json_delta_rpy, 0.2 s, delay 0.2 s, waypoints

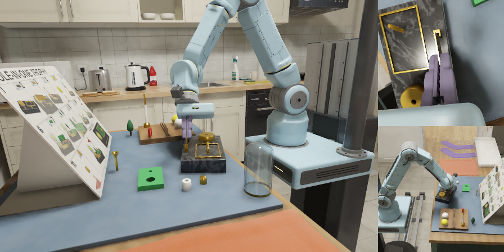R 508 154 80, 19 56 -81, 95 -32 0, 1. Base. Camera 669 757 279, -26 -93 -27, -96 28 -4

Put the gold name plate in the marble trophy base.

{"arm": {"position": {"x": 0.1, "y": 0.1, "z": -10.9}, "rotation": {"roll": 0.0, "pitch": 0.0, "yaw": -0.7}, "grip": 0.00}}
